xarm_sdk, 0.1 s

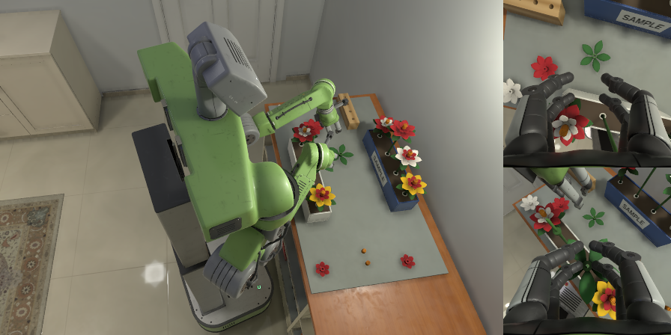R 439 42 277, 50 38 -78, 60 -80 0, 7, tips 18 -12 145, 18 11 145, -18 14 146, -18 -15 146. L 565 184 216, 34 -1 -94, -4 -100 0, 40, tips 18 28 147, 18 -28 147, -18 -28 147, -18 28 147. Base. Camera -101 -500 1314, 22 48 -85, 92 -39 2
right.set_servo_cartesian([439.5, 41.5, 277.0, 179.8, -38.9, 37.0])
right.set_gripper_position(45)
right.move_thumb(18.4, -12.0, 145.4)
right.move_index(18.4, 10.6, 144.9)
right.move_middle(-18.4, 14.3, 146.5)
right.move_ring(-18.4, -14.9, 146.3)
left.set_servo_cartesian([565.2, 183.6, 215.8, -179.8, -20.1, -2.3])
left.set_gripper_position(267)
left.move_thumb(18.3, 27.7, 146.7)
left.move_index(18.4, -27.8, 147.1)
left.move_middle(-18.4, -28.1, 146.8)
left.move_ring(-18.4, 28.1, 146.5)
base.move(0.0, 0.0, 0.0)

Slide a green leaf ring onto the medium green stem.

right.set_servo_cartesian([434.7, 41.9, 270.5, 180.5, -38.4, 36.1])
right.set_gripper_position(43)
right.move_thumb(18.4, -11.7, 145.1)
right.move_index(18.4, 10.5, 145.0)
right.move_middle(-18.4, 9.5, 144.8)
right.move_ring(-18.4, -10.4, 145.0)
left.set_servo_cartesian([566.4, 183.7, 215.1, -179.7, -20.1, -2.3])
left.set_gripper_position(265)
left.move_thumb(18.3, 27.8, 146.7)
left.move_index(18.4, -27.9, 147.1)
left.move_middle(-18.4, -27.6, 146.8)
left.move_ring(-18.4, 28.2, 146.4)
base.move(0.1, 0.1, 0.0)
